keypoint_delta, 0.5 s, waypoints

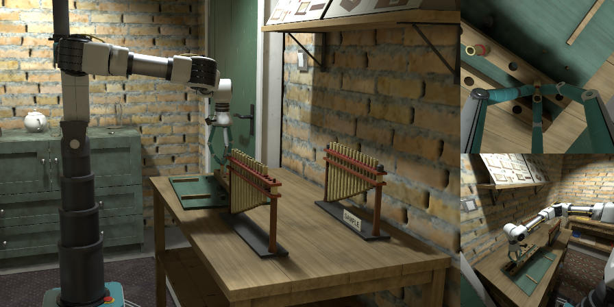R -30 441 1988, 0 100 0, -32 0 95, 9, tips 0 -10 199, 8 5 199, -10 6 199. Base. Camera 1333, 0 20 98, 100 -1 0

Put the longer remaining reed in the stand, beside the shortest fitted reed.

R501448493497500508503500492t500509497i488493495m512494495 B500500500
